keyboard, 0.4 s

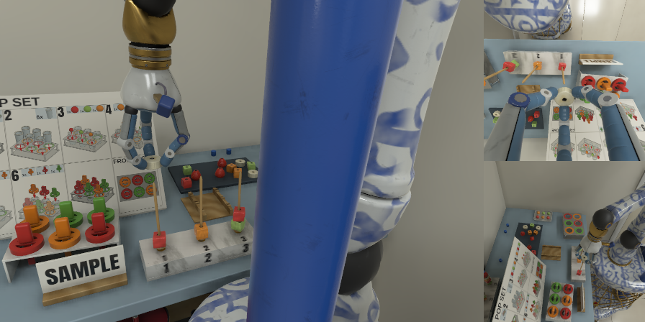R -139 215 500, -5 100 5, -100 -6 7, 27, tips 0 -20 146, 19 11 146, -19 11 146. Base. Camera 438, 2 40 92, 100 -5 0

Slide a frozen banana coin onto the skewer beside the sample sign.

> d1 f28 s3 x15
